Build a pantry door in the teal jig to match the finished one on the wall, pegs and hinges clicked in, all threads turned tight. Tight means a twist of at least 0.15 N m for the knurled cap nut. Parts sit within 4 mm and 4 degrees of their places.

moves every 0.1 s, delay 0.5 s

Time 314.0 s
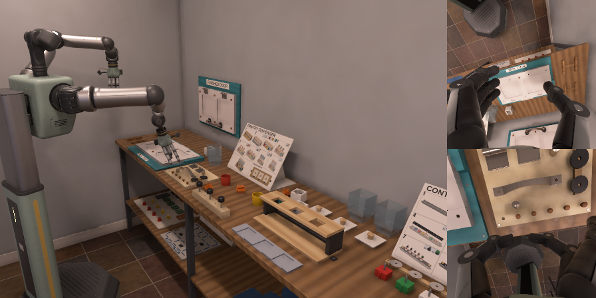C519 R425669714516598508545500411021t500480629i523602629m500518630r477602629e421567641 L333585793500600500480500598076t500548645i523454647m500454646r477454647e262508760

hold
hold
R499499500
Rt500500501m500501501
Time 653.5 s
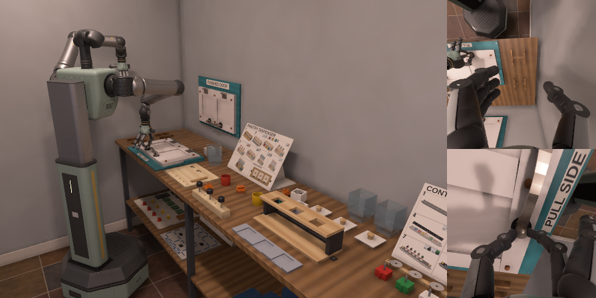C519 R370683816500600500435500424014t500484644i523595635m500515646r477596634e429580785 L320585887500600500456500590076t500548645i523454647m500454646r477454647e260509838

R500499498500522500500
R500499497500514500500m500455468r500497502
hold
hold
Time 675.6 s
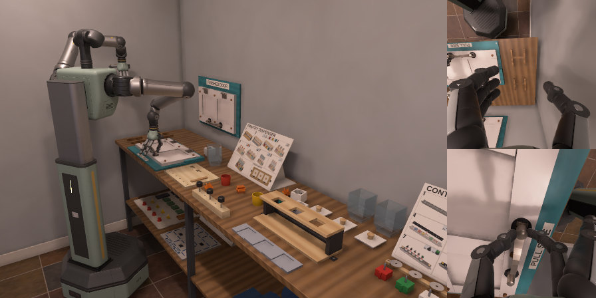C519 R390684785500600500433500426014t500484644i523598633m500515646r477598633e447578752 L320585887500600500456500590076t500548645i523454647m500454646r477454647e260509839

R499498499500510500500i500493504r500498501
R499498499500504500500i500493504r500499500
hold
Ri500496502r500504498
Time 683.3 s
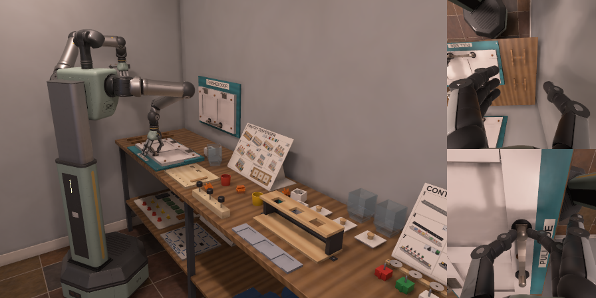C519 R391684784500600500417500444013t500484644i523586642m500515645r477582644e447578752 L320585887500600500456500590076t500548645i523454647m500454646r477454647e260509838

Rt500499500m500500501
Rm500501500
hold
Rt500500499i500501500m500500499
Rt500498499i500502499m500502499r500501499
Rt500494500i500507495m500505500r500508495
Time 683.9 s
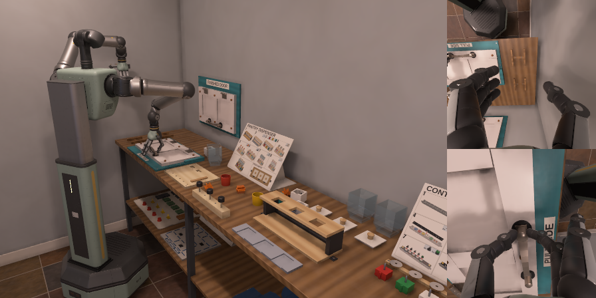C519 R391684784500600500414500449016t500483644i523586642m500516646r477582644e447578751 L320585887500600500456500590076t500548645i523454647m500454646r477454647e260509838

Rt500492501i500512492m500507500r500512492
Rt500494501i500511492m500505501r500513491
Rt500497501i500509493r500513491
Ri500507494r500510493
Rr500507495
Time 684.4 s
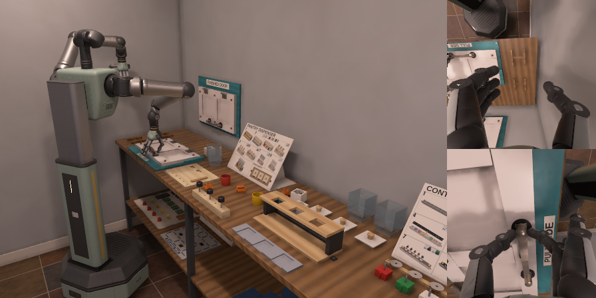C519 R391684785500600500414500449019t500481644i523586642m500518646r477582644e447578751 L320585887500600500456500590076t500548645i523454647m500454646r477454647e260509839

Ri500504497
hold
Rt500501500i500501499m500498500r500501499
R499498500t500505500m500495500
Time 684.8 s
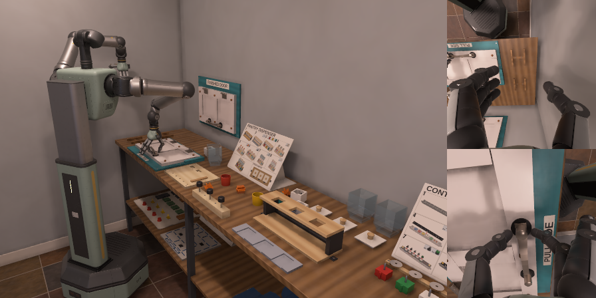C519 R390684785500600500414500449031t500475644i523597634m500524646r477595635e447578752 L320585887500600500456500590076t500548645i523454647m500454646r477454647e260509839

R498497500m500495500
Rm500495500
R499499500t500505500m500495500
Rm500495500
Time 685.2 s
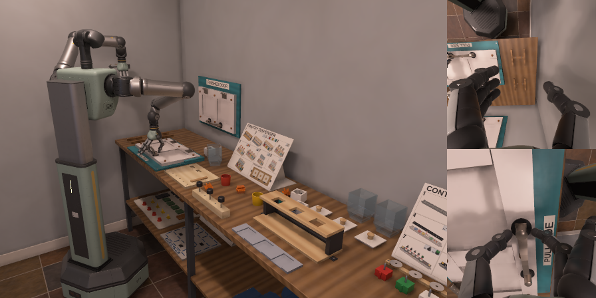C519 R390684785500600500414500449032t500475645i523602630m500524647r477601631e447578751 L320585887500600500456500590076t500548645i523454647m500454646r477454647e260509838

Rt500504500m500495500
Rt500501500m500498499
Rt500507497i500501499m500487495r500500499
Rt500515494i500498502m500476489r500497502
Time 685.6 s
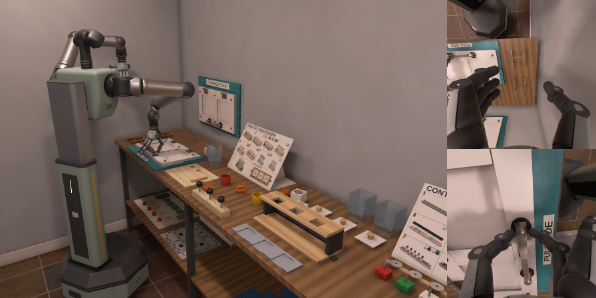C519 R390683785500600500414500449022t500479645i523600631m500519647r477601631e447578752 L320585887500600500456500590076t500548645i523454647m500454646r477454647e260509839

Rt500520490i500495504m500469483r500494504
Rt500519491i500493505m500470484r500494504
Rt500520491i500493505m500470484r500496503
Ri500493505r500498501
Ri500493504
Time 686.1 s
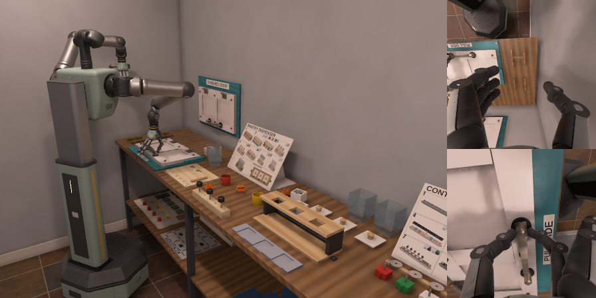C519 R390683785500600500414500449016t500482644i523599632m500516646r477598633e447578752 L320585887500600500456500590076t500548645i523454647m500454646r477454647e260509838

Ri500493504r500501499
hold
Ri500494503
hold
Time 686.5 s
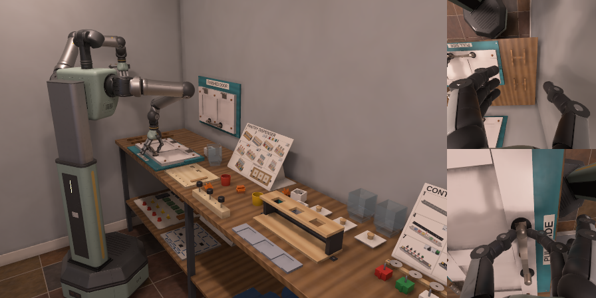C519 R390683785500600500414500449015t500483644i523592637m500515646r477589640e447578752 L320585887500600500456500590076t500548645i523454647m500454646r477454647e260509838

R501499498i500494503
R502499498
R503499497
R503499497
hold
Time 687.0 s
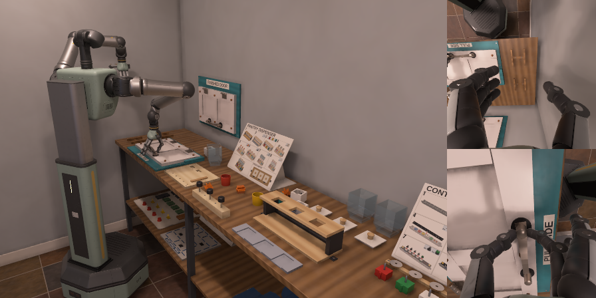C519 R390683785499600500414500449014t500483644i523584642m500515646r477585643e447578752 L320585887500600500456500590076t500548645i523454647m500454646r477454647e260509838

R501499498
hold
R501499498500500499500
hold
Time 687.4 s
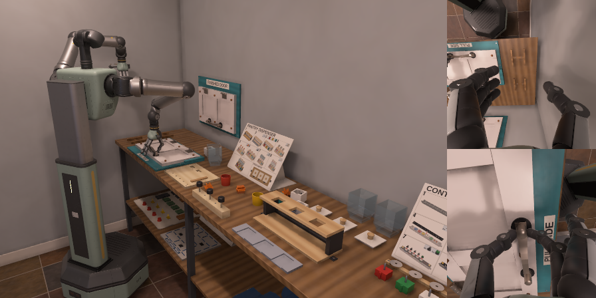C519 R391683784499600500414499449014t500483644i523579645m500515646r477585643e448578750 L320585887500600500456500590076t500548645i523454647m500454646r477454647e260509838

R500499499t500515494i500499500m500476489r500503498
Rt500505498m500491497r500501499
Rt500499500i500501500m500500501r500501500
Ri500501500m500501500
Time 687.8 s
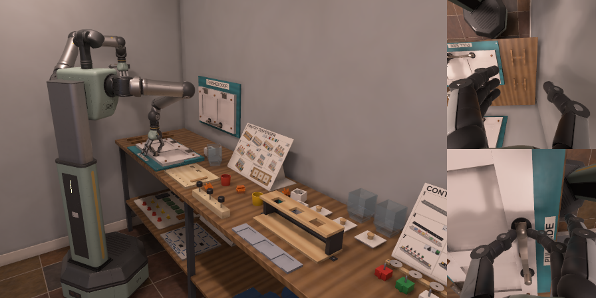C519 R391683784500600500414500448014t500483644i523579645m500515646r477585643e448578750 L320585887500600500456500590076t500548645i523454647m500454646r477454647e260509838

R500499499t500499500r500502499
Rt500499500m500500499
Rt500497500i500503499m500502499r500503498
Rt500493500i500510495m500506499r500507495
R499499499i500513492m500507499
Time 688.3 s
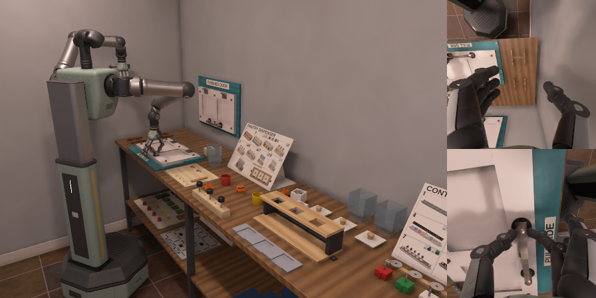C519 R392683784500600500414500448018t500482644i523579645m500517647r477584643e448578750 L320585887500600500456500590076t500548645i523454647m500454646r477454647e260509838

Ri500512493m500504500r500512491
Ri500510493r500510492
Rt500499501i500511492
Ri500508493r500512490
Ri500506495
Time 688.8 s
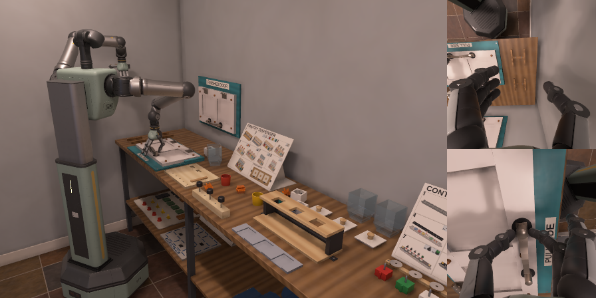C519 R392683784500600500414500449023t500479644i523583643m500520646r477586642e448578750 L320585887500600500456500590076t500548645i523454647m500454646r477454647e260509839

hold
R499498499t500498500i500502498m500502501r500505495
R499489499t500494500m500505501r500504496
R499478499t500491500m500509500r500503498
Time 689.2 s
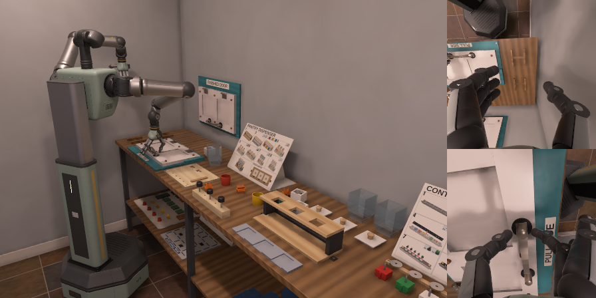C519 R392683784500600500414500449032t500475645i523598633m500524646r477592638e448578750 L320585887500600500456500590076t500548645i523454647m500454646r477454647e260509838

R499468500t500489500m500511500r500502498
R498462501t500488500i500503498m500512500r500504496e501477500
R493459510t500487500m500512500r500502498e496469513
R487460519i500504496m500509500e491464526
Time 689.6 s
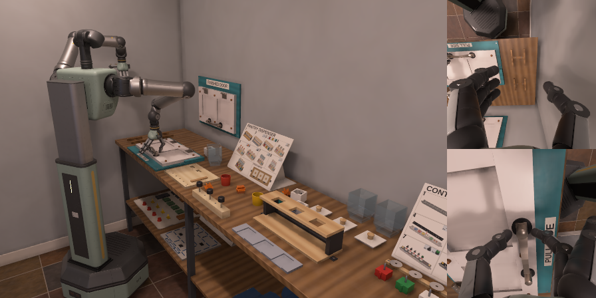C519 R392683784500600500414500449033t500474645i523602629m500524646r477600632e448578750 L320585887500600500456500590076t500548645i523454647m500454646r477454647e260509838

R482463526i500502498e486461534
R479465530e482461535
R482472526e482470528
R487479519e487483518
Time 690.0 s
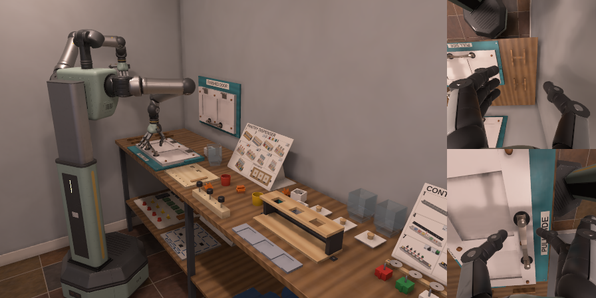C519 R392670784500600500414500449053t500464645i523599632m500535647r477601631e448571748 L320585887500600500456500590076t500548645i523454647m500454646r477454647e260509838

R493487510t500499500
hold
R500500499
hold
